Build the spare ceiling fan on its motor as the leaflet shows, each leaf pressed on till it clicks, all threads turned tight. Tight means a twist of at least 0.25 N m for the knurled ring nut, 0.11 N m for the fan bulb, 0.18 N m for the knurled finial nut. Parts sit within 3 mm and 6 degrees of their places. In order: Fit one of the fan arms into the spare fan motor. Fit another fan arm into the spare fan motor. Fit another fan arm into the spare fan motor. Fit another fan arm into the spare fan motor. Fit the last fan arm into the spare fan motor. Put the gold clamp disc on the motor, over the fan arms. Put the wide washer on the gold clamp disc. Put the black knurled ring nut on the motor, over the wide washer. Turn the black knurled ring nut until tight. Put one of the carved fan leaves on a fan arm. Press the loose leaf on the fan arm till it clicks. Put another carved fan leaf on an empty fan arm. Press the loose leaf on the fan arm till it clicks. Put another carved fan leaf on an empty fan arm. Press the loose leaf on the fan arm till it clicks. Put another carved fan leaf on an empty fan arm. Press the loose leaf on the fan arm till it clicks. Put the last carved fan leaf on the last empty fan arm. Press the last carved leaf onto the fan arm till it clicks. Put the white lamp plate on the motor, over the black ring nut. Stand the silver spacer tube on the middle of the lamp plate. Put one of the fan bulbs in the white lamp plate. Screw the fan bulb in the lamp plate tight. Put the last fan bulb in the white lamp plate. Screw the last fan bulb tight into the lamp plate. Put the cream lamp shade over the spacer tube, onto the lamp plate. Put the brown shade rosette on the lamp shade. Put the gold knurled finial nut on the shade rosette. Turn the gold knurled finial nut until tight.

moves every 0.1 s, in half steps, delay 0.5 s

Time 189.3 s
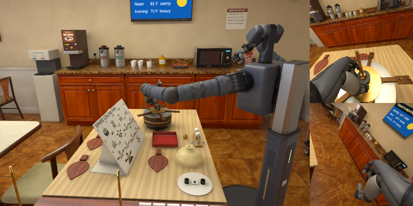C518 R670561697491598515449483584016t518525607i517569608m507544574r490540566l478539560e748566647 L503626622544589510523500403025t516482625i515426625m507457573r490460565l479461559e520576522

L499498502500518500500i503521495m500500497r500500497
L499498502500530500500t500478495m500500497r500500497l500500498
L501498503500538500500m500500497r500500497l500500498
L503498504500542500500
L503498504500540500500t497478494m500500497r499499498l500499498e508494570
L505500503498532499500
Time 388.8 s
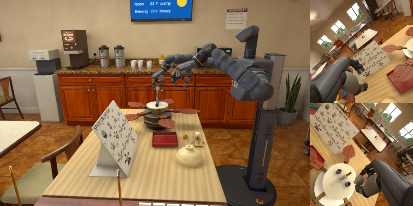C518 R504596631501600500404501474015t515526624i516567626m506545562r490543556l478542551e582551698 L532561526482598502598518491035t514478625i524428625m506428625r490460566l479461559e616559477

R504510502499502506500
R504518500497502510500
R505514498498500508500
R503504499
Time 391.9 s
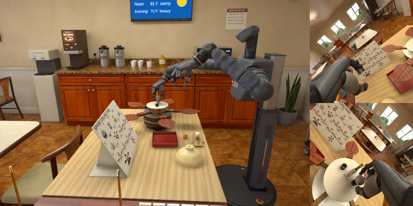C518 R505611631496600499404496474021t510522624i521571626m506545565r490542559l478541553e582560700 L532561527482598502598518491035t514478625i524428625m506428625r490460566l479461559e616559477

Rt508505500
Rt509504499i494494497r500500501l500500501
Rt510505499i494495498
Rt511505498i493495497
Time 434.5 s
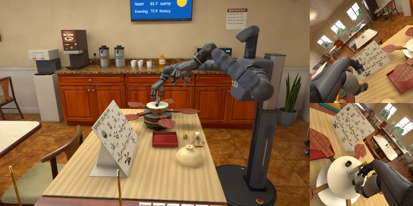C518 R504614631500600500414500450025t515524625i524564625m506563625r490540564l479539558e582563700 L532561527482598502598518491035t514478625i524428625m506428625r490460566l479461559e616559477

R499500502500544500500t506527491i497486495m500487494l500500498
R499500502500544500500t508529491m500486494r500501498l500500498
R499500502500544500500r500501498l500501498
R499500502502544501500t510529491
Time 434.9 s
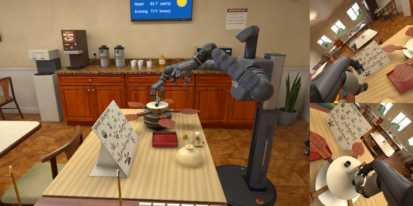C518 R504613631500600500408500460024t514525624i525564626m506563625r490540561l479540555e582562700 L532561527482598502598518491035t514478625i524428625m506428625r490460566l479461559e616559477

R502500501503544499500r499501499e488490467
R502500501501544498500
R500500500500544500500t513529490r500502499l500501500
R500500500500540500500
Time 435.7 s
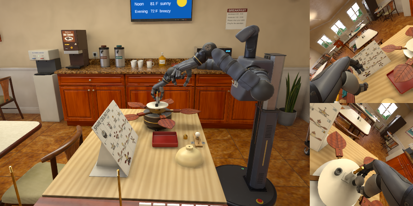C518 R504614631500600500402500522023t509525624i525562625m507563625r490542556l478541551e578558690 L532561527482598502598518491035t514478625i524428625m506428625r490460566l479461559e616559477

Rt520528490
R500500500
hold
Rt519529490i497483494
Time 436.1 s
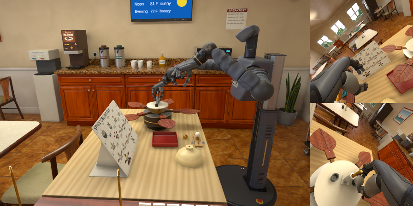C518 R505614632500600500410500544021t508526624i525563626m506561625r490543556l478542551e577559685 L532561527482598502598518491035t514478625i524428625m506428625r490460566l479461559e616559477

Rt517528490i497482493m499494497
hold
Rt513524492i497484494m500496498
Rt506510498i498493498m500499500
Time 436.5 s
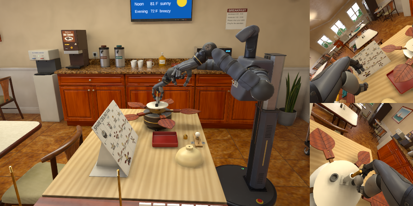C518 R505613632500600500411500545020t511526624i524564626m506558624r490543556l478542551e577559685 L532561527482598502598518491035t514478625i524428625m506428625r490460566l479461559e616559477

Rt500499500i500501500m501501500
Rt500498500i500502500m500502500
Rt501497500i500503500m500503500
Rt501496500i500503500m500504500
Rt503492500i500508499m501513501r500498504l501498502
Rt503494500m501515501l500499503
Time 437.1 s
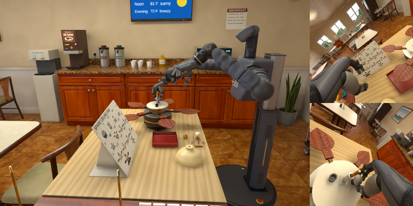C518 R505613633500600500411500545020t512526624i524565626m505557623r490543556l478542551e577559685 L532561527482598502598518491035t514478625i524428625m506428625r490460566l479461559e616559477

Rt502499501i499504500m501513502r500498507l500498505
Ri499500500m500504501 L499500502
Rm500499501r500500504
Rr500500502l500500502
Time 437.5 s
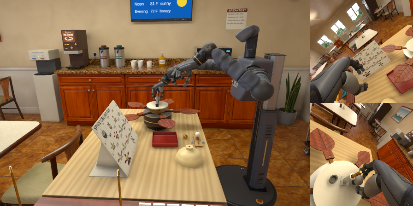C518 R504613632500600500411500545029t512522624i525569626m506562623r490543556l478542551e576559685 L532561527482598502598518491035t514478625i524428625m506428625r490460566l479461559e616559477

Rr500500502
Rl501500502
R500500500 L501500498
R500500500500498500500
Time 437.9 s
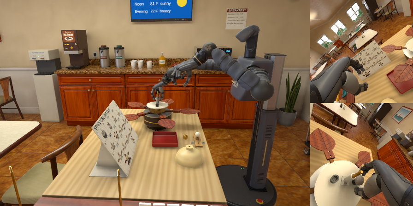C518 R504614631500600500411500545041t514519625i524574625m507576625r490541563l478540556e576559685 L532561527482598502598518491035t514478625i524428625m506428625r490460566l479461559e616559477

R499500497500482500500l500500501
R499498497500458500500
R501500498500432500500
R500500500500414500500e520506560 L501498503e500502500
R499498502500418500500
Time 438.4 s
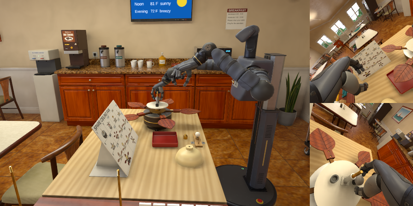C518 R504614632500600500411500545039t514519625i524574625m506574626r490541566l479539559e576559685 L532561527482598502598518491035t514478625i524428625m506428625r490460566l479461559e616559477

R499496502497434501500
R500498500497462501500
R500500500499486502500
hold
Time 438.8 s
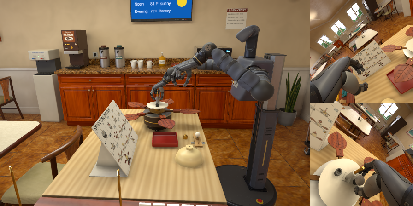C518 R504614631500600501400500509039t514519625i524574625m507574626r490541566l479539560e578560691 L532561526482598502598518491035t514478625i524428625m506428625r490460566l479461559e616559477

hold
R500500500
hold
Rt501507500i500495500m500494500
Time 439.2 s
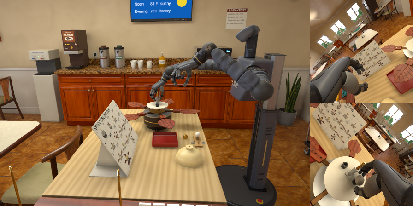C518 R504613631500600500405500469039t514519625i524574625m507574626r490541566l479539560e581562699 L532561527482598502598518491035t514478625i524428625m506428625r490460566l479461559e615559477

hold
Rt500507500i500495500m500494500
Rt500501499i500495500m500494499
Ri500495500m500497499
Rt500506499i500499500
Rt501518496i499496498m500495498r500500499l500500498
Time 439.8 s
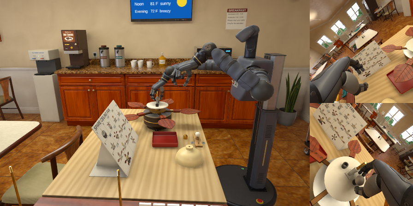C518 R504613631499600500405500469033t515523625i524571625m507571626r490541566l479539560e581562699 L532561527482598502598518491035t514478625i524428625m506428625r490460566l479461559e615559477

Rt502527492i499491497m499490496r500500497
R500498500500504500500t503529490i498488496m499487495l501500497
R500500500501514498500r500500497
R500500500500528500500i498487496r500500497l501501498
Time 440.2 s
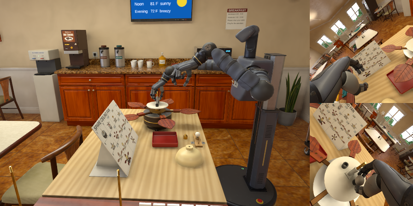C518 R504614631499600500405500469028t515523625i524566626m507566625r490541566l479539560e581562699 L532561527482598502598518491035t514478625i524428625m506428625r490460566l479461559e615559477

R500498500500540500500l500500498e491486479
R499498502500548500500t506527491m500486495r499500497l500500498
R497498501500552500500
R496498503500552500500t509527491i498489497m499486494r500501497l500501498
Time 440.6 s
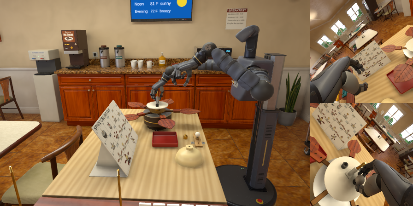C518 R504614631500600500404500471024t514528624i524567625m506567625r490541563l479539557e581562699 L532561527482598502598518491035t514478625i524428625m506428625r490460566l479461559e615559477

R496498503502552501500t512527491l500501498
R497498505502550501500t515527491m498485494r500501498l500501498
R498498504500542500500t517528491r500501499e491494466
R499500502500530500500
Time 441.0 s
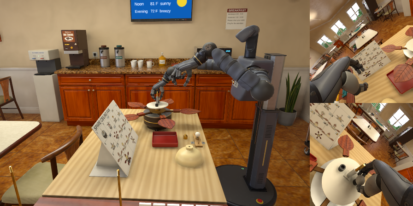C518 R505614631500600500400500501024t510528624i524565625m507567626r490540559l479540554e580560695 L532561526482598502598518491035t514478625i524428625m506428625r490460566l479461559e615559477

Rt517528490i497488496m500491496r499501499l500501499 L500500500
hold
Rt517527490i497486495
R497502496500502500500
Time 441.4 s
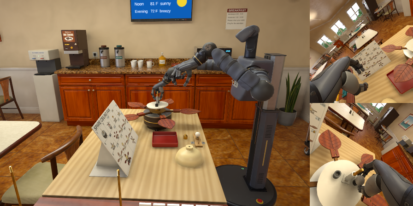C518 R505613631500600500407500536022t507528623i525565625m506565625r490541557l478541552e577560688 L532561527482598502598518491035t514478625i524428625m506428625r490460566l479461559e615559477

Rt515525491i497483495m500494498r500501500
hold
R498502499
Rt516525491i497483494m500495498
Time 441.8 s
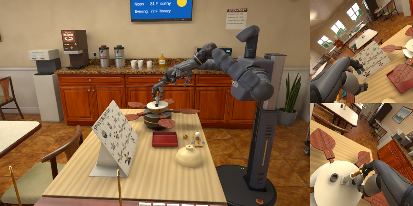C518 R505613632500600500410500544019t510530623i524567625m505561623r490542556l478542551e577559685 L532561527482598502598518491035t514478625i524428625m506428625r490460566l479461559e615559477

hold
hold
Rt512518494i497488496m500498499
Rt503505499i499496499m500499500
Rt500499500i500501500m500501500
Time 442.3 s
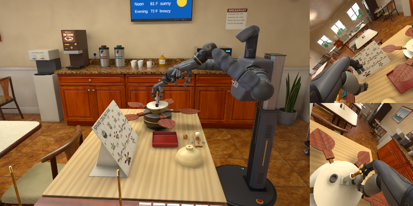C518 R505613632500600500411500545019t511530623i525567626m505561623r490543556l478542551e577559685 L532561527482598502598518491035t514478625i524428625m506428625r490460566l479461559e615559477

Rt500498500i500502500m500503500
Rt501497500i500503500m500504500
Rt502495500i500504500m500505500
R501500498t504492500i500505500m500510501r500500503l500500503
Rt504492501i499502500m501509502r500498506l501498505 L499500502
Rt503497501r501496505l501497506
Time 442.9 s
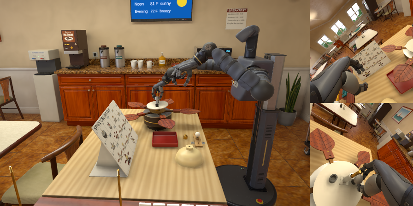C518 R505613632500600500411500545021t510529624i525568625m505560623r490543556l478542551e577559685 L532561527482598502598518491035t514478625i524428625m506428625r490460566l479461559e616559477

R501500503r500498505l500499503
Rr500500504l500500502
Rl500500502
Rr500500502l501499502
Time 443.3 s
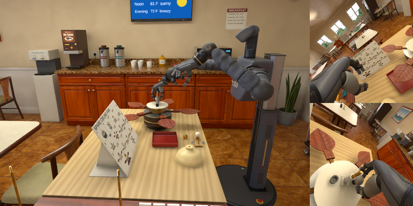C518 R504613631500600500411500545033t512523624i525573625m505568624r490543557l478542552e576559685 L532561526482598502598518491035t514478625i524428625m506428625r490460566l479461559e616559477

R501500498 L501500498
hold
Rl500500501
Lt500504501i499494502m499505497
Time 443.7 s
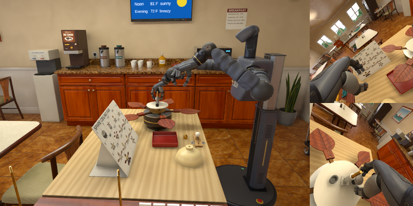C518 R505613632500600500411500545039t515520625i524573625m506573625r490540564l478540557e577559685 L532561527482598502598518491035t514478625i524428625m506428625r490460566l479461559e615559477

Lt500515501i497483502m499517486
Lt501526500i496475500m499527466
Lt501528498i495475497m500519462
Lt500519497i494484496m501508468
Lt500509498m501502486
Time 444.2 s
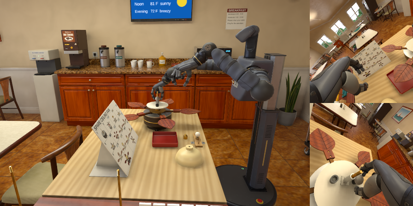C518 R505613632500600500411500545039t515520625i524573625m506573625r490540566l479539559e577559685 L532561526482598502598518491035t514478625i524428625m506428625r490460566l479461559e615559477

Lm501501494
Lm500500497
hold
hold
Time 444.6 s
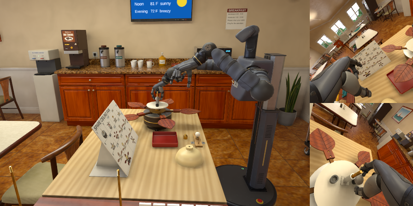C518 R505613632500600500411500545039t515520625i524573625m506573625r490540566l478539560e577559685 L532561527482598502598518491060t515503625i519401626m505455591r490460566l479461559e615559477

R503472506t500499500i500501500m500502500 L508514506500514500500t500495501i500501500
R510444519500498500500i500502500 L518534514499530497500t500485501i500510500
R527430546501492503500 L524550519499546497500t500484501i500510500
R544432575502488505500e537462592 L528558524499554497500t500487500i500508499
R550436593502488505500e552464607 L529562527498558495500t500487500i500510500
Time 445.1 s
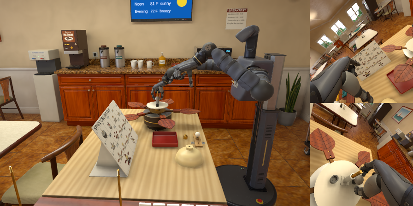C518 R505613632500600500411500545039t515520625i524573625m506573625r490540566l478539560e576559685 L532561527482598502598518491070t515512623i515398625m506456575r490460566l479461559e615559477

R552440598503488504500e557474601 L528564528498560495500t500494500i500512500
R551444595503486504500e567480599 L526564528499558497500t500495500
R552446594503486504500e574484594 L528564524499558497500t500496500
R553446596502486505500e584486590 L530564525497560496500t500497500
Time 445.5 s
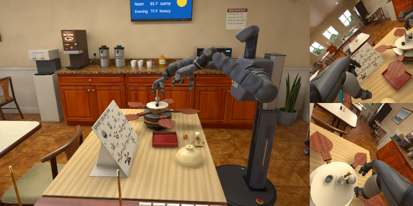C518 R507604636499600500410499543041t515519625i524575625m506575625r490540566l478539560e579554691 L535568529484599504594516471052t515499624i515408626m506456574r490460566l479461559e621560475

R555446597502486505500 L528564528496560498500t500501500
R555448597502486505500 L528564528496558498500t500497500i500506500m500500499
R552448598503488504500 L526564528496558498500t500498500i500501500m501500500
R552448598503488504500 L527564526496558500500t500493499i500505499m500500499
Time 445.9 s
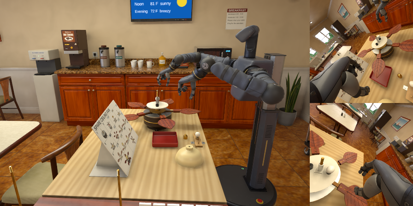C518 R518591657495600502406494534042t515519625i524575625m506575625r490540566l478539560e591548714 L541581535490599509574513434035t515489624i515421626m506456574r490460566l479461559e626562473

R553448596500486504500 L529566527496560500500t499500500i500497500m500500501
R553448596500486504500 L529566527494560499500t500501500
R550448593502488505500 L528564528494558499500
R541460576500490504500 L528562528496558500500e458524523
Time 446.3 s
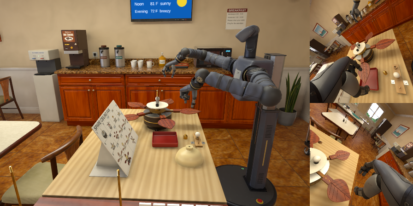C518 R530579677490599502403489524042t515519625i524575625m506575625r490540566l478539560e610547732 L548595541496599509538510408032t515486624i515423625m506456574r490460566l479461559e623565474

R530472554501492503500 L529564527497558501500
R514484528 L527564526496558503500
L529566527495558502500
L528564528495558502500
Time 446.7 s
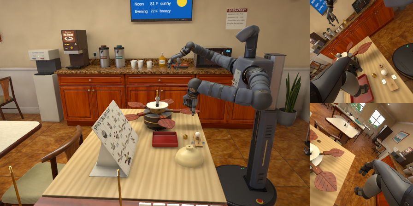C518 R541567698485599502402485514042t515519625i524575625m506575625r490540566l478539560e631550743 L554610547500600507495507400029t515483624i515423625m506456575r490460566l479461559e615571477

L526562528496556503500
L523550521498546504500
R502500501 L519534515499534502500
L510518507500518500500
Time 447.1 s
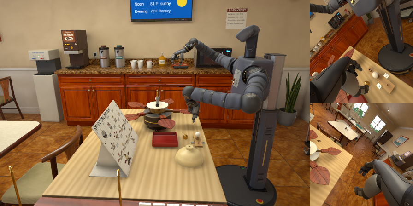C518 R548561711483598502402483508042t515519625i524575625m506575625r490540566l478539560e642553746 L560624553501600503453504412030t515484624i515422625m506456575r490460566l479461559e606577483

hold
L500500500
hold
L500502500
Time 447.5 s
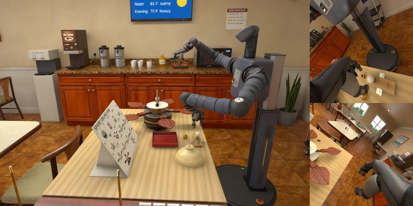C518 R548561711483599502402483508042t515519625i524575625m506575625r490540566l478539560e642552746 L566637558500600500422500438030t515484624i515422625m506456575r490460566l479461559e598584490

L500514500e497498501
L499528502
L497540501499500502500
L500548500
L501542498
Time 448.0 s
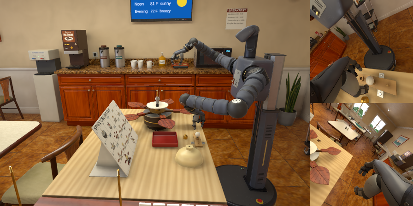C518 R548561711483599502402483508042t515519625i524575625m506575625r490540566l478539560e642552746 L567639559500600500417500444030t515484624i515422625m506456575r490460566l479461559e597585492

L500530500
L500516500500500500500
hold
hold
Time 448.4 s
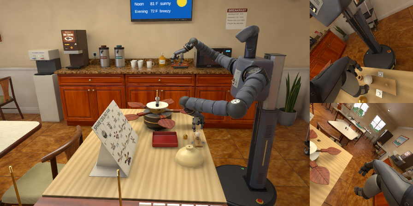C518 R548561711483599502402483508042t515519625i524575625m506575625r490540566l478539560e642553746 L567645559500600500417500444030t515484624i515422625m506456575r490460566l479461559e597586492

hold
Lt500495500i500505500
hold
Lt500495500i500505500
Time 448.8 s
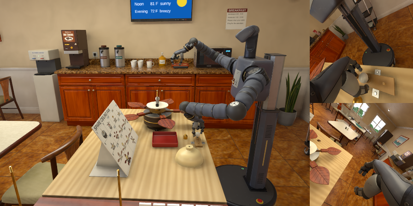C518 R548561711483599502402483508042t515519625i524575625m506575625r490540566l478539560e642553746 L567652559500600500417500444030t515484624i515422625m506456575r490460566l479461559e597589493

Lt500496500i500505500
Lt500496500i500505500
Li500505500
Lt500496500i500505500
Lt500496500i500503500
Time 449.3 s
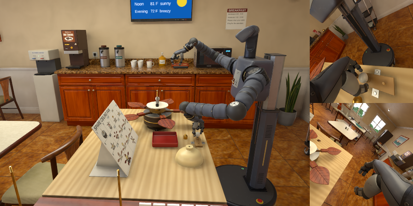C518 R548561711483599502402483508042t515519625i524575625m506575625r490540566l478539560e642553746 L567652559500600500417500444024t515480624i515426625m506456575r490460566l479461559e597589493

Lt500497499i500504499m500500499
Lt500493498i501508497m500500497r500500498l500500498
Lt500489497i501512496r500500497
Lt501489498m500500497r500500497l501500497
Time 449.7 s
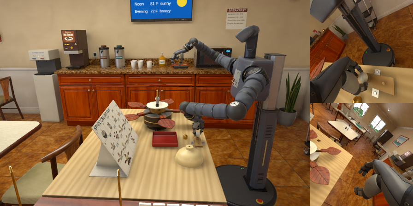C518 R548561711483599502402483508042t515519625i524575625m506575625r490540566l478539560e642553746 L567651559500600500417500444018t515477624i515431626m506456575r490460566l479461559e597589493

Li501510498m500500497r500500497
Lm500500497r500500497l501499498
Lm500500497r500500497l500500498
hold
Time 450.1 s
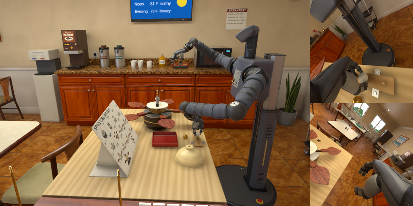C518 R548561711483599502402483508042t515519625i524575625m506575625r490540566l478539560e642553746 L567651559500600500417500444016t515476624i515433625m506456573r490460565l479461558e597589493

Lm500500497r500500497l500500498
L500484500500498500500
L500454500500496500500m500500497r500499498l500499498
L500422500500482500500
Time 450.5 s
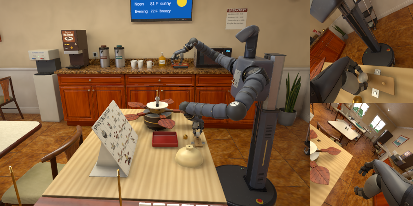C518 R548561711483599502402483508042t515519625i524575625m506575625r490540566l478539560e642553746 L567652559500600500417500444016t515475624i515433625m507456569r490460561l479460555e597589493

L502398501500460500500m500499498l500499499
L497386501500444500500m500499498r499499499l500499499e530446461
L493384501500440500500
L478388507501442498500
L459396512501442498500r500498499
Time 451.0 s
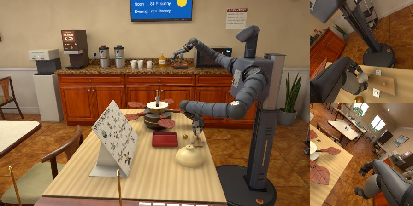C518 R548561711483599502402483508042t515519625i524575625m506575625r490540566l478539560e642553746 L566647559500600500418500443016t515475624i515433625m507456565r490460558l479460553e597587492

L437416521500440500500
L412440528500440500500
L398464534500442500500
L392486537502442501500e451492537
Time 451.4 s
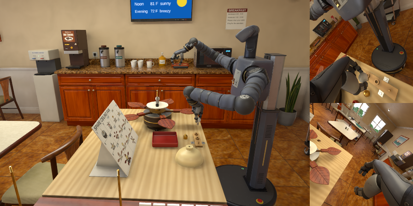C518 R548561711483599502402483508042t515519625i524575625m506575625r490540566l478539560e642553746 L566623559499600499444499417016t515475624i515433625m507455563r490459557l478459551e603577485

L394498546502440501500e452492540
L397500556499440502500
L406502570499440502500
L414502581499440502500
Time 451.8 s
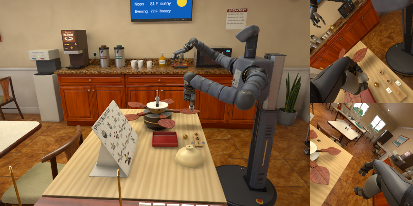C518 R548561711483599502402483508042t515519625i524575625m506575625r490540566l478539560e642553746 L553605564500600499485499401016t515475624i515433625m507455563r490457556l478459551e600572486

L425502589499440502500
L435502597498442504500
L443502603498442504500
L445502607499440502500e448478606
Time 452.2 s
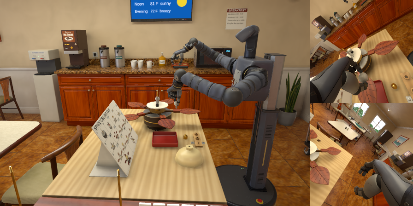C518 R548561711483599502402483508042t515519625i524575625m506575625r490540566l478539560e642553746 L530603573501600500529500404016t515475624i515433625m507455563r490457556l478459551e588571495

Re504494500 L454508591501448503500
L468514564498464504500
L483514536498480504500
hold
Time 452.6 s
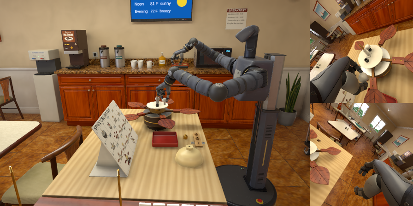C518 R548561711483599502402483508042t515519625i524575625m506575625r490540566l478539560e642553746 L513603592502600500567499426016t515475624i515433625m507455563r490457556l478459551e576569512

hold
L500502500
L500502500500500500500
L502506501
